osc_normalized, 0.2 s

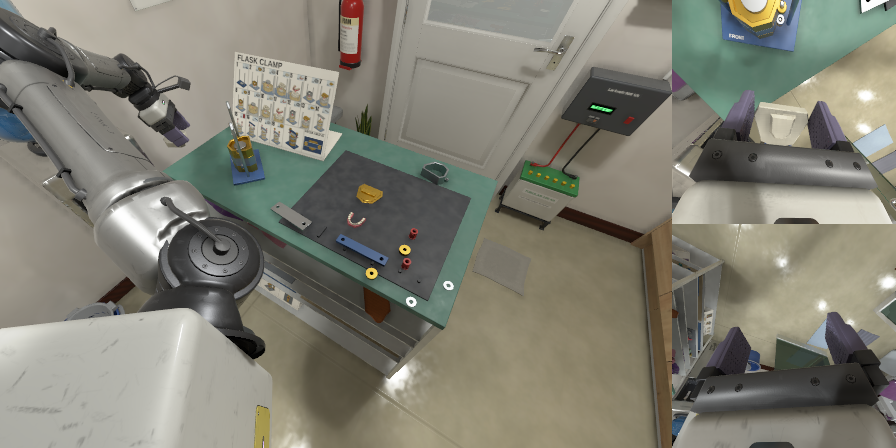R 478 -336 299, 0 0 -100, 0 -100 0, 94. L -191 801 217, 35 5 -94, 16 -99 1, 67. Base. Head 83 53. Camera 169 74 675, 7 60 -80, 99 -12 0

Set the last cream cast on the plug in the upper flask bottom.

[0.000, 0.000, 0.000, 0.000, 0.000, 0.000, -1.00, 0.189, 0.216, -0.127, 0.002, 0.001, 0.037, -0.21, 0.000, 0.000, 0.000, 0.000, 0.000]
